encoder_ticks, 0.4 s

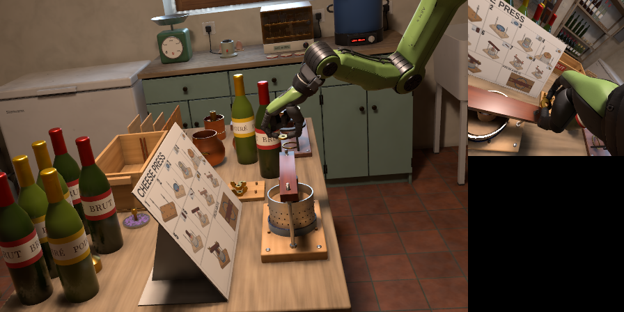R joints 3 27 113 -89 48, 472 -346 972, 0 -1 -100, 74 -68 1, 10, tips 18 29 107, 18 64 107, 6 45 63, -10 42 56. Torso joints 835. Base. Camera 1001 701 1408, -32 -87 -37, -91 39 -12
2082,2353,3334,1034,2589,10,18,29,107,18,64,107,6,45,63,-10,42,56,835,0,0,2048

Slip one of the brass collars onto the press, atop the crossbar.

2079,2347,3336,1036,2585,0,18,37,103,19,55,104,6,44,63,-10,41,56,835,0,0,2048
